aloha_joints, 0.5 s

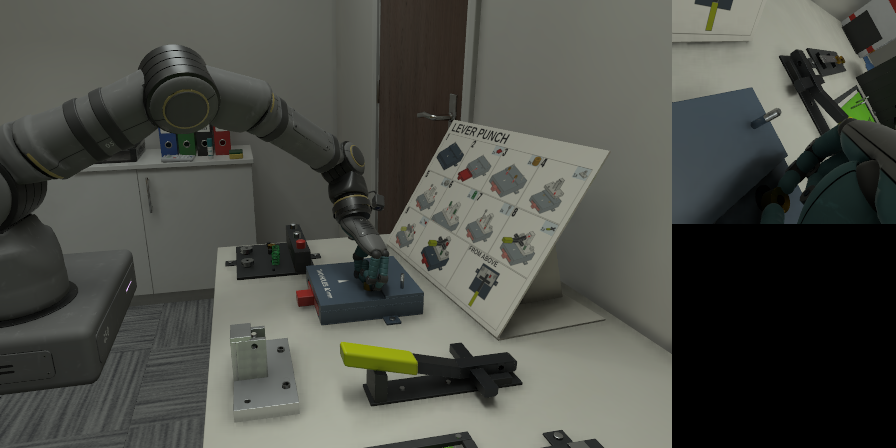R joints 5 59 36 73 110 -84 -61, 555 33 37, -12 -9 -99, 26 -96 5, 5, tips 15 26 90, 15 50 92, 5 37 58. Torso joints 502. Base. Camera 365 -678 385, 18 93 -31, 98 -20 -1
[0.083, 1.031, 0.622, 1.267, 1.922, -1.466, -1.060, 0.06, 0.015, 0.026, 0.090, 0.015, 0.050, 0.092, 0.005, 0.037, 0.058, 0.502, 0.000, 0.000, 0.000]

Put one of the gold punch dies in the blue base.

[0.046, 1.099, 0.613, 1.141, 1.932, -1.526, -1.147, 0.02, 0.015, 0.027, 0.090, 0.015, 0.047, 0.091, 0.005, 0.037, 0.058, 0.502, 0.000, 0.000, 0.000]
